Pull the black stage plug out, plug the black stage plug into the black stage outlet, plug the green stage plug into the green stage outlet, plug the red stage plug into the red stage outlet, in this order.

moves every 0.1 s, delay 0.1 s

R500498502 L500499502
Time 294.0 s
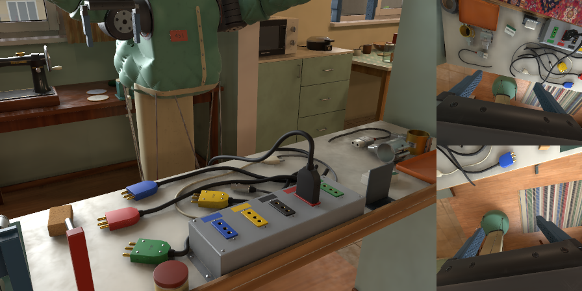C523 R432531496500600500414500449110e314455539 L579517488500600500414500449110e623480606

R500498502
R500498501500501500500 L500498502
R499498500500503499500
R498498498500505498500
R498499497501507497500
R497499496502509497500
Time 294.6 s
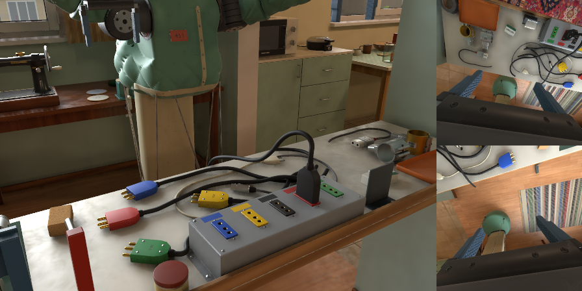C523 R431531494503600501411503455110e312457539 L579517488500600500414500449110e623480606

R497498494502511497500
R496498493502512496500
R496499492503514495500
R495499490503517494500e494515496
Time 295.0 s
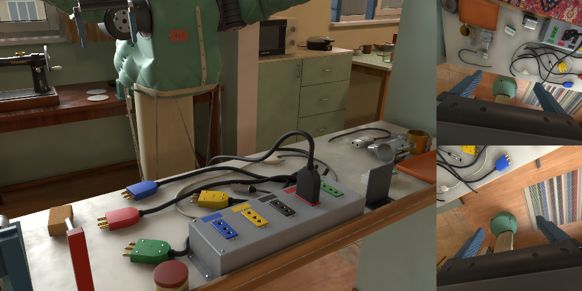C523 R429531491509599504405510472110e309462540 L579517488500600500414500449110e623480606

R494499489504518494500e494516496
R494500488505519494500e493518495
R494501487506521494500e493518495
R494501486507523493500e493520496
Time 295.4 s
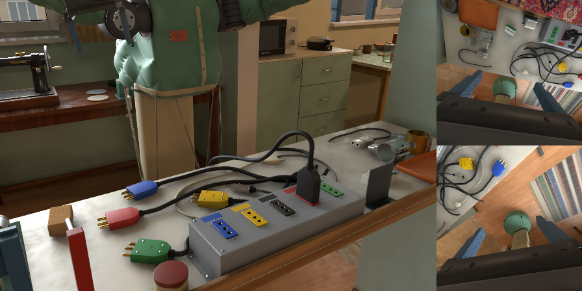C523 R427532485520598507402520501110e304471540 L579517488500600500414500449110e623480606

R494502485508524493500e493521496
R494503484509525492500e492525495
R494504483510525492500e493526494
R494506482512526492500e494528493
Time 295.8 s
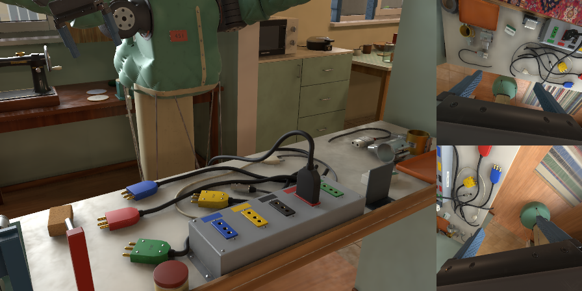C523 R425533478532594509410528534110e298483541 L579517488500600500414500449110e623480606

R494507481514527492500e496530492
R495508480516528492500e496532492
R497510480517528492500e497534491
R498511481518527493500e499535489
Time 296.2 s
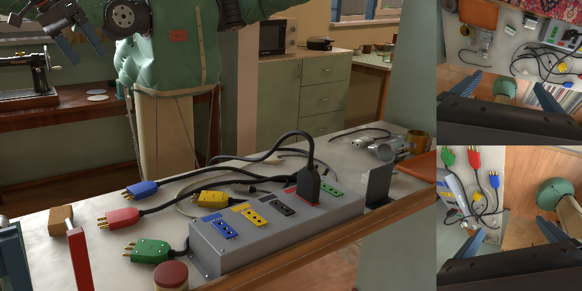C523 R422538468550585513439524576110e295496539 L579517487500600500414500449110e623480606

R500513480520527493500e500541487
R502514480522527493500e502547485
R505517479524527493500e503556483
R508518479525526493500e507559480
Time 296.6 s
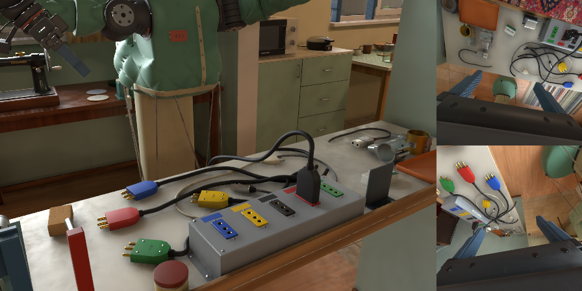C523 R423543459563576516472503596110e295509536 L579517488500600500414500449110e623480606

R511519478527525493500e511561479
R514520479529524494500e514563478
R518520479530523495500e518560477
R522521479530522496500e522556476
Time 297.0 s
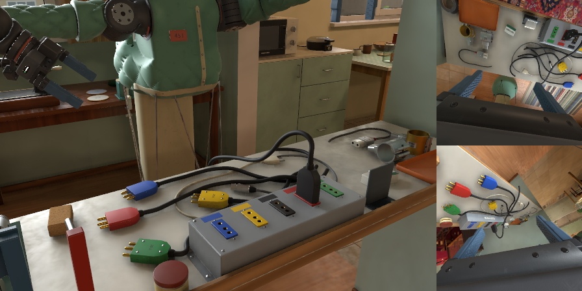C523 R428552449577562519506464593110e299528529 L579517487500600500414500449110e623480606

R525521479531520497500e525552476
R527522480532519498500e528546475
R530523479532518499500e531543474
R533523479532516500500e536542472
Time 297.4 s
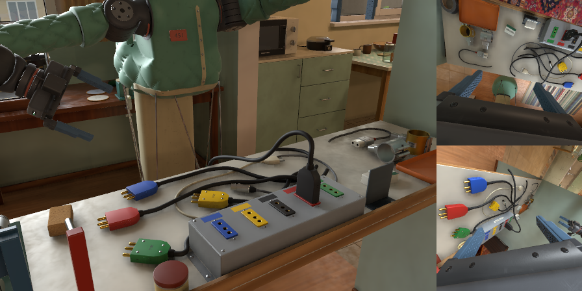C523 R439562439585548521527426562110e308545520 L579517488500600500414500449110e624480606

R535522481531513502500e538536472
R538523482530512504500e541531471
R538521483527510505500e542525471
R537518486524508506500e542520472
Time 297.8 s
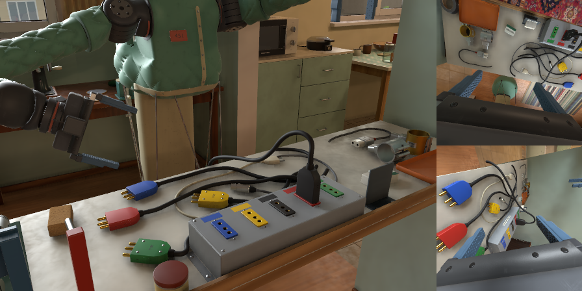C523 R454573429588540525537409517110e322556509 L579517487500600500414500449110e624480606

R537516488522507508500e543516473
R539515489521507509500e545513473
R540513489520506509500e546508473
R540511490519506510500e547505473
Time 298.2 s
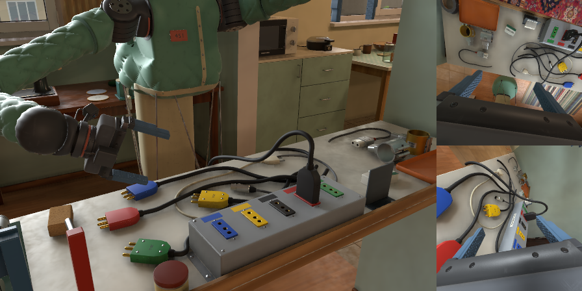C523 R472581423586541531548415479110e338560499 L579517488500600500414500449110e624480606

R540508491518506511500e547502475
R539506493517505511500e547500477
R539504494516505511500e548497477
R537502495515506512500e546494479
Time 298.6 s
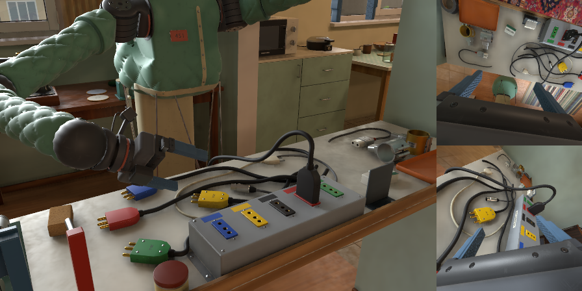C523 R487585419582544536556430456110e354559490 L579517487500600500414500449110e624480606

R537500496514506512500e546493481
R535498496512506512500e546489481
R533497496511506512500e545489483
R531495496510506512500e545489485
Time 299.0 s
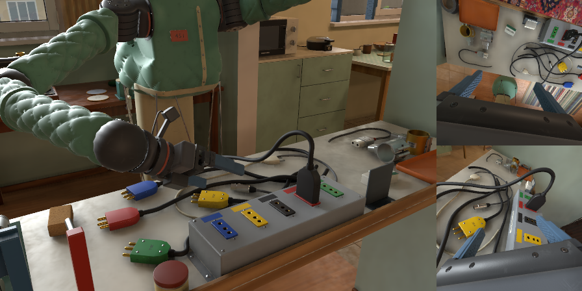C523 R502585416577550539562451439110e369553483 L579517488500600500414500449110e623479606

R530494497509506512500e544489487
R527493497508506511500e542487488
R525492497507506510500e541487489 L500499502
R523491497506506510500e539486491
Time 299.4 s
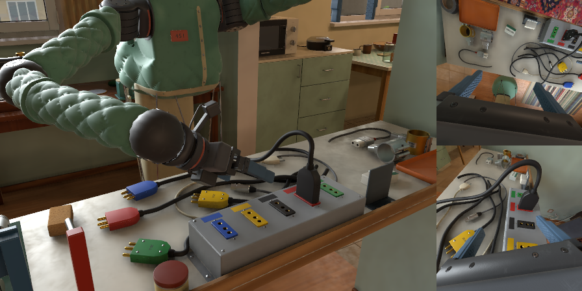C523 R515584414572557540563471428110e382547478 L579517488500600500414500449110e623479606

R521490497505506510500e538485492
R519490497504506509500e536486493
R518490497504506508500e534488495
R516490498503505508500
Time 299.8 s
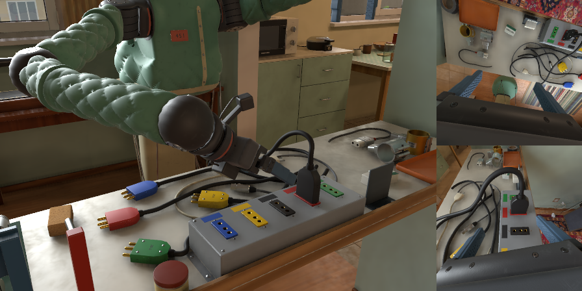C523 R523580411567563539559486421110e392539475 L579517488500600500414500449110e623479606

R514490498503505507500
R511491499502505506500
R509491499502504505500
R509492499501503505500
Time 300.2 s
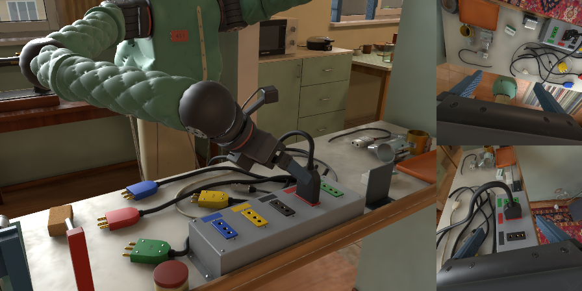C523 R529577410563568537554495416110e398535474 L579517487500600500414500449110e623479606

R507493499501503504500e526494498
R505493500501502503500e523496499
R504495501500502502500e520498499
R503497502500501501500
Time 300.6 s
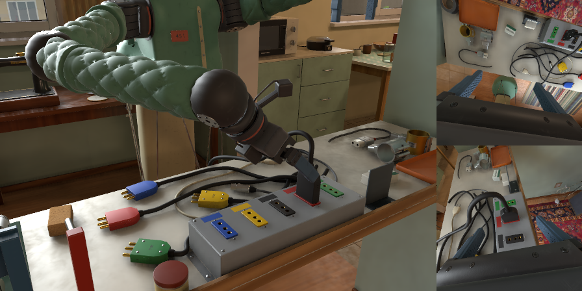C523 R532575409561571536551500414110e401531474 L579517488500600500414500449110e623479606

hold
hold
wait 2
R500497502
R500496503
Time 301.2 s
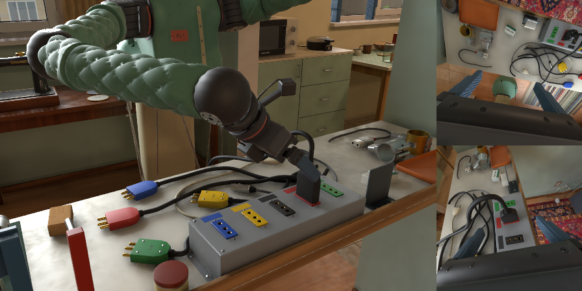C523 R532575409561571536551500414110e402531474 L579517488500600500414500449110e623479606

R500496503
hold
hold
R504504504500500500493
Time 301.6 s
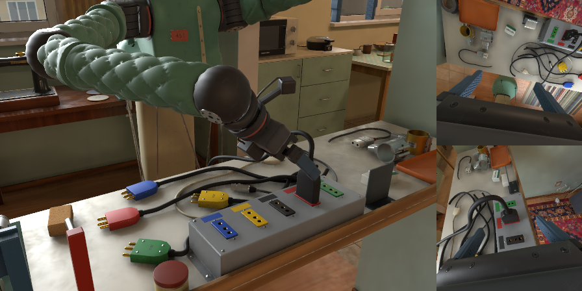C523 R532574409561571536551500414110e401531474 L579517488500600500414500449110e623479606

R509510507500500500484
R512515509
R513516510500500500485
R512518510
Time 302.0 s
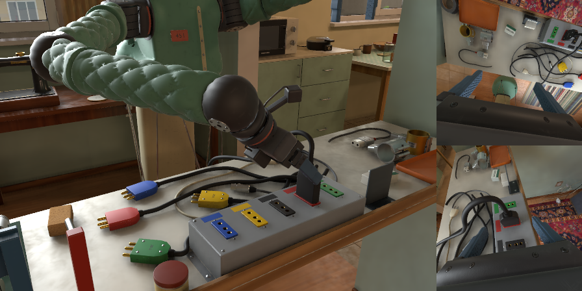C523 R536581412561570536551500414085e404534474 L579517487500600500414500449110e623479606

R512517510499501500491
R513516510
R513516511500500500486
R512515509
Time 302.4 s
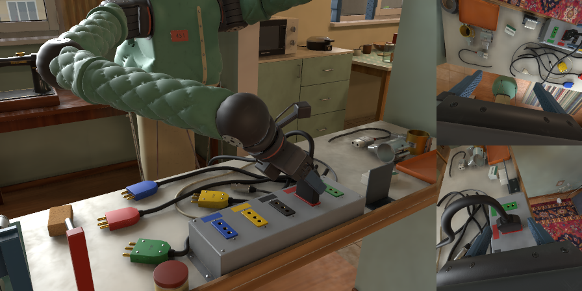C523 R542589416561571536551500414062e407537474 L579517488500600500414500449110e623479606

R509512508
R505505505
R502500503
hold
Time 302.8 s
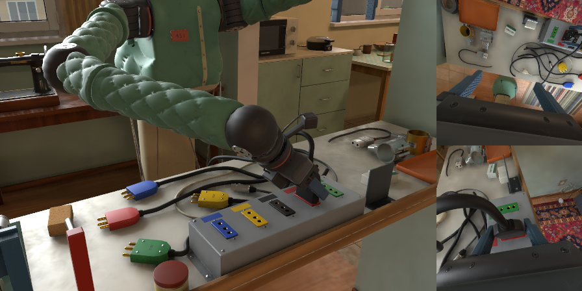C523 R544592417561571536551500414062e409539474 L579517488500600500414500449110e623479606

R500498501500500500460
R500498501500500500460
R500498502500500500460
R500498502499500500460
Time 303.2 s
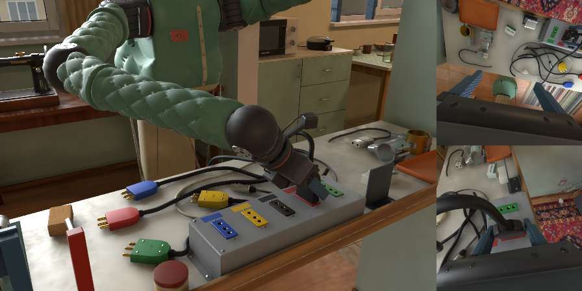C523 R545592417561570536550500414050e409539474 L579517487500600500414500449110e623479606

R500498502500500500490
R500498502500500500490
R500498502499500500490
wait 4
R500496502
R500493502
R500491502
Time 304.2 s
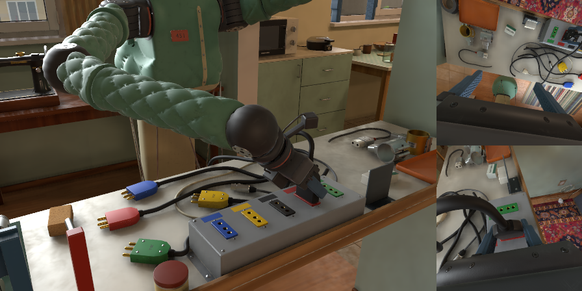C523 R545592417561571536550500414050e409539474 L579517487500600500414500449110e623479606

R500489502500500500500
R500487502
R499485502
R499484502
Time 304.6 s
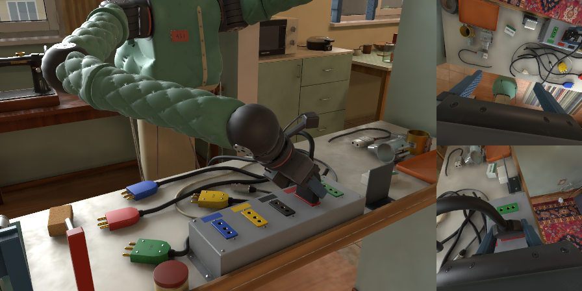C523 R545591417561571536550500414050e408538474 L579517487500600500414500449110e624479606

R499484502
R499484502
R499490501
R500496500
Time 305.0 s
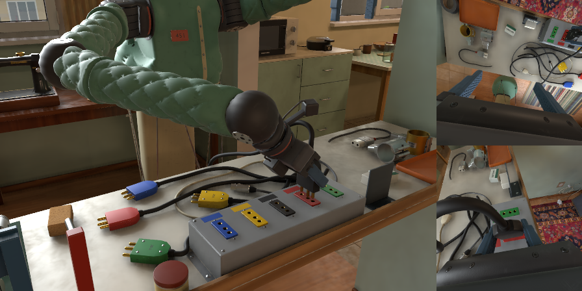C523 R544586418561571536551500414050e408536474 L579517488500600500414500449110e624479607

R501496499
R500493500
R499491502
R499491503
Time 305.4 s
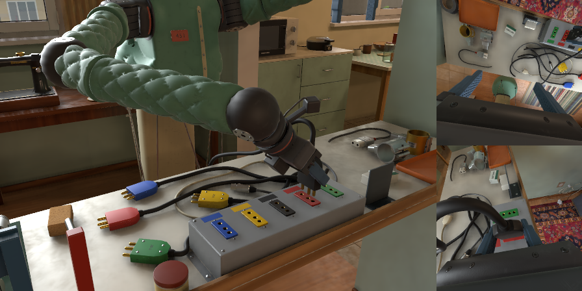C523 R545584417561571536550500414050e408535474 L579518487500600500414500449110e623479606

R499493502
R500495501
R500497501
hold
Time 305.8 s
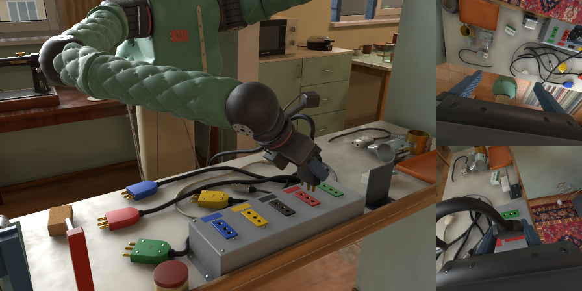C523 R544583417561571536550500414050e408535474 L579517488500600500414500449110e623479606

hold
hold
hold
R495497499
R489498495
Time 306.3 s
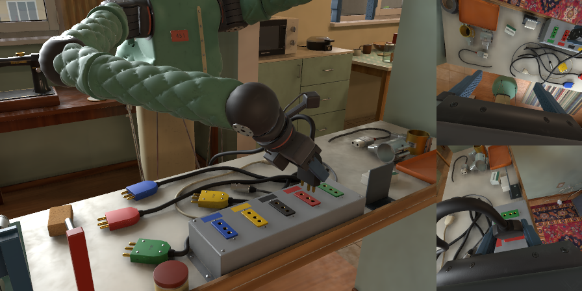C523 R544583417561571536550500414050e407535474 L579517488500600500414500449110e623479606

R483499491
R480499489
R480499489501500500500
R480499490
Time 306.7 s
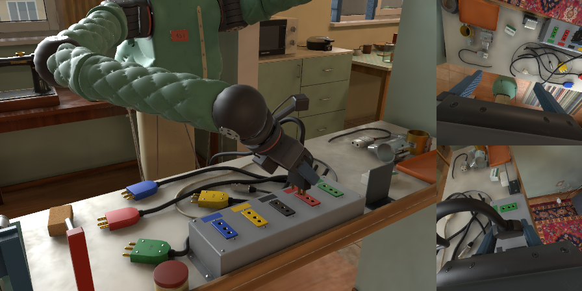C523 R537583412561570536550500414050e403535474 L579517488500600500414500449110e623479606

R484499493
R489498495
R495498498
R498498500
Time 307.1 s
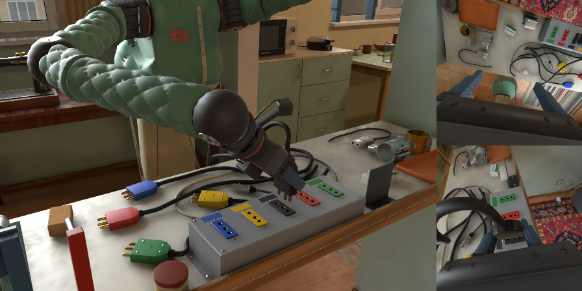C523 R531583409561570536550501414050e401535474 L579517488500600500414500449110e623479606

R499498501
hold
hold
hold
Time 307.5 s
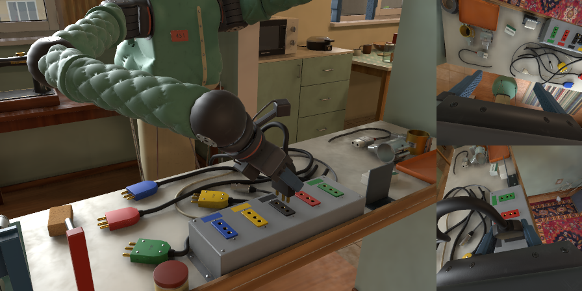C523 R530583409561570536550501414050e401535474 L579517487500600500414500449110e623479606

hold
R500502501
R500507501
R500508501
R501506502
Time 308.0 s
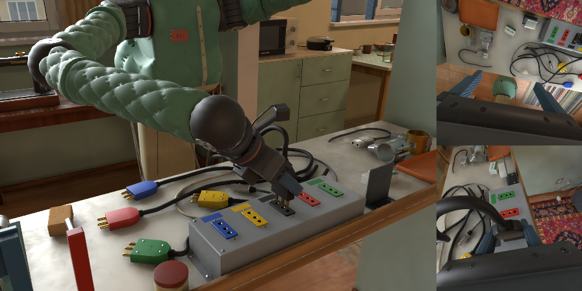C523 R530587408561570536550501414050e401537474 L579517487500600500414500449110e623479606

R500505502
R500505502
R500506502
R500508502500500501500
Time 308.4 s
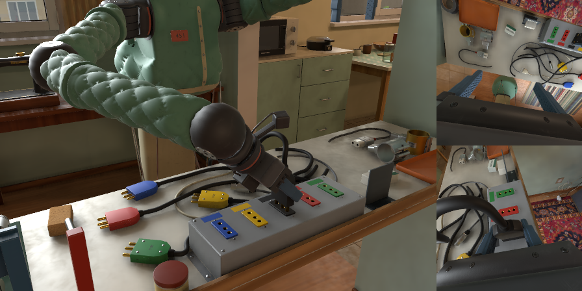C523 R530589408561570536550500414050e401538474 L579517488500600500414500449110e623479606

R500509502
R500511502
R500509502
R500507502
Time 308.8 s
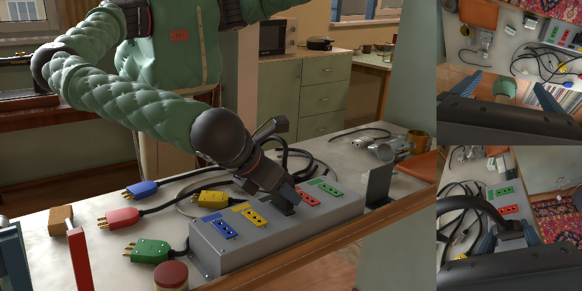C523 R530591408561570536550500414050e402539474 L579517488500600500414500449110e623479606

R500502502
R500498502501500501510
R500497502501500501507
hold
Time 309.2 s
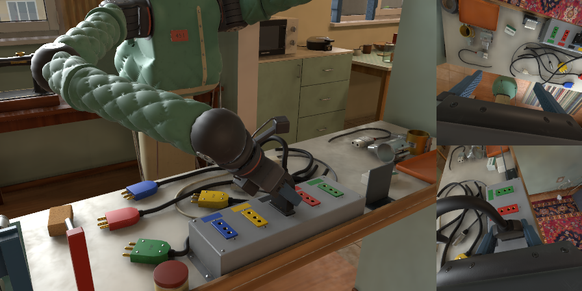C523 R530591408561570537550501414060e402539474 L579518487500600500414500449110e623479606

hold
R499495502
R498487501
R497479500
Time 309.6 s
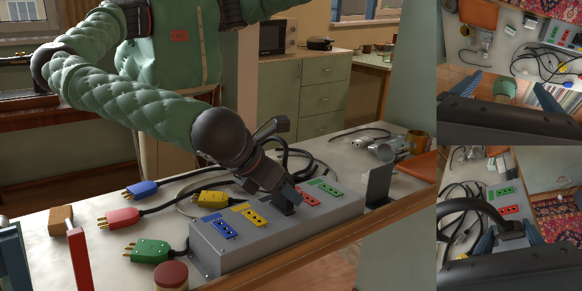C523 R530589408561570537550502414057e402538474 L579517488500600500414500449110e623479606

R497476499
R498478500
R499486501
hold
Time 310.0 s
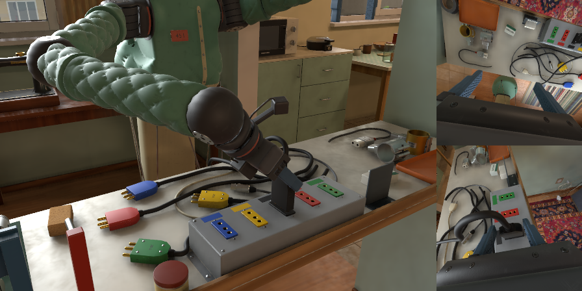C523 R529581408561570537550502414057e401534474 L579517488500600500414500449110e623479606

hold
R501498501500500500460
R500498502499500500460
R500498502499500500460
R500498502500500500460
